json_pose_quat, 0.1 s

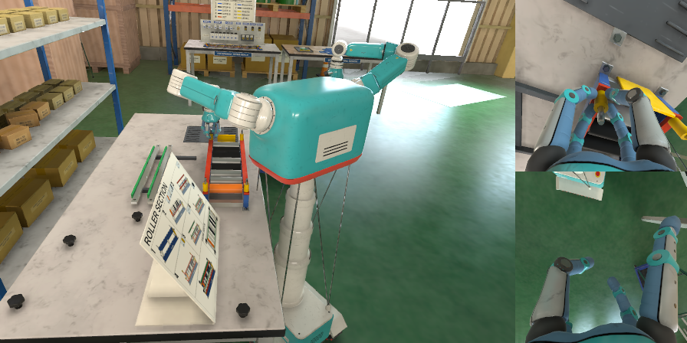R 277 -421 1140, 1 0 -100, 84 -54 1, 32, tips 0 -23 123, 92 0 112, 0 23 123, -94 0 111. L 518 128 939, 0 0 -100, 58 -81 0, 21, tips 0 17 123, 17 0 124, 0 -18 123, -17 0 123. Base. Camera -772 866 1586, 68 -55 -49, -60 -80 6
{"right": {"position": [0.277, -0.421, 1.140], "rotation": [0.000, 0.878, 0.479, 0.005], "gripper": 0.032, "thumb": [0.000, -0.023, 0.123], "index": [0.092, 0.000, 0.112], "middle": [0.000, 0.023, 0.123], "ring": [-0.094, 0.000, 0.111]}, "left": {"position": [0.518, 0.128, 0.939], "rotation": [0.001, 0.952, 0.306, 0.000], "gripper": 0.021, "thumb": [0.000, 0.017, 0.123], "index": [0.017, 0.000, 0.124], "middle": [0.000, -0.018, 0.123], "ring": [-0.017, 0.000, 0.123]}, "base": [0.000, 0.000, 0.000]}

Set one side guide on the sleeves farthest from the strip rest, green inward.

{"right": {"thumb": [0.000, -0.022, 0.123], "index": [0.096, 0.000, 0.108], "ring": [-0.097, 0.000, 0.108]}, "left": {"position": [0.518, 0.127, 0.939], "gripper": 0.036, "thumb": [0.000, 0.025, 0.123], "index": [0.025, 0.000, 0.124], "middle": [0.000, -0.025, 0.123], "ring": [-0.025, 0.000, 0.123]}}
